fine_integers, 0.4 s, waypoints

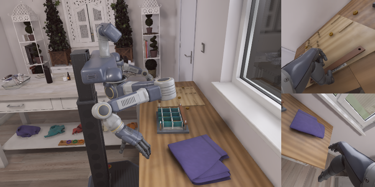R 140 -525 202, 0 0 -100, 96 -27 0, 96, tips 15 -12 123, 21 106 124, 4 106 125, -13 107 122, -28 104 102. L 444 435 38, 0 0 -100, -99 10 0, 22, tips 17 -21 106, 17 -73 108, 6 -43 74, -10 -40 66, -22 -39 59. Base. Camera 113 -1178 755, 10 91 -40, 99 -13 -5
13985,-52537,20223,-24997,-19027,-25,9600,1496,-1205,12306,2111,10566,12424,396,10634,12532,-1254,10669,12162,-2814,10437,10222,44436,43502,3815,-21044,23302,-75,2190,1651,-2116,10650,1708,-7283,10759,601,-4329,7401,-985,-4000,6562,-2173,-3913,5921,0,0,0

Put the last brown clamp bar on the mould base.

13973,-52571,20225,-24988,-19017,-34,9600,1492,-1200,12307,2112,10562,12425,393,10631,12533,-1256,10666,12164,-2816,10434,10224,44450,43548,3489,-20997,23314,-50,2239,1648,-2118,10647,1706,-7288,10754,603,-4330,7412,-991,-3999,6552,-2153,-3912,5922,2,22,-1
